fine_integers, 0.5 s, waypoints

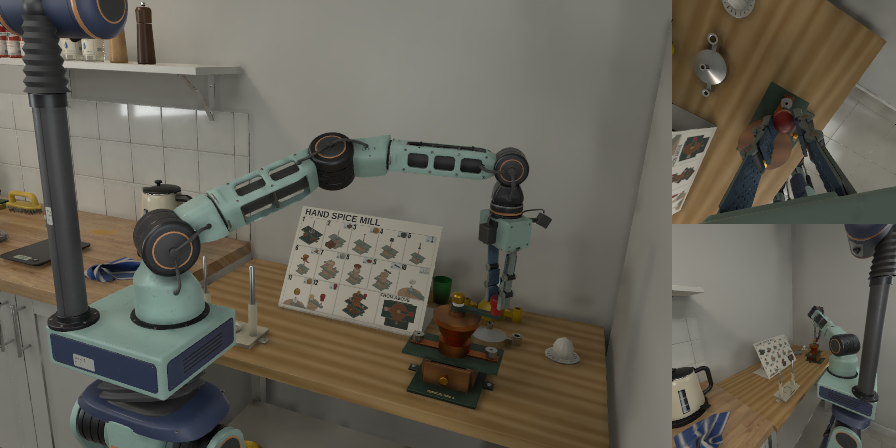R 385 -572 222, 6 -2 -100, -71 -71 -3, 28. Base. Camera -758 -688 706, 88 38 -29, 41 -91 3
38504,-57219,22168,-28959,12044,-912,2810,0,0,0

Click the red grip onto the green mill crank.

38471,-57182,22840,-28909,12017,-895,0,0,-9,-2
